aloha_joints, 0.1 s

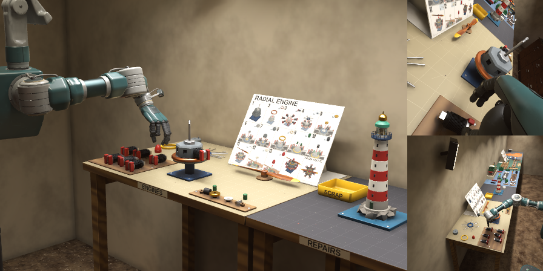R joints 94 -6 -106 61 -103 107 -42, 590 66 897, -1 -1 -100, 28 -96 1, 43, tips 15 18 124, 24 76 125, 6 76 125, -10 40 66, -21 39 60. Torso joints 640. Base. Camera -400 -2009 1433, 48 85 -22, 87 -50 0
[1.640, -0.101, -1.852, 1.073, -1.794, 1.860, -0.731, 0.44, 0.015, 0.018, 0.124, 0.024, 0.076, 0.125, 0.006, 0.076, 0.125, -0.010, 0.040, 0.066, -0.021, 0.039, 0.060, 0.640, 0.000, 0.000, 0.000]

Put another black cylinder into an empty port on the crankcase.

[1.585, -0.080, -1.821, 1.107, -1.875, 1.847, -0.741, 0.44, 0.015, 0.018, 0.124, 0.023, 0.076, 0.125, 0.006, 0.076, 0.125, -0.010, 0.040, 0.066, -0.021, 0.039, 0.060, 0.637, 0.000, 0.000, 0.000]
